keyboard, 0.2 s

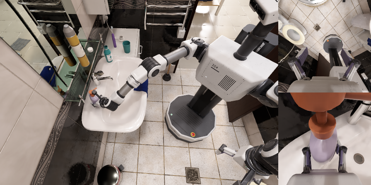R -323 856 447, -67 60 44, 54 0 84, 55. L 320 552 29, 0 100 0, -66 0 75, 96. Camera 904, -1 86 51, 100 2 0

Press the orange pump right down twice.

R> d36 r9 s14 q5 x10 L> a16 f7 w12 i3 e5 j3
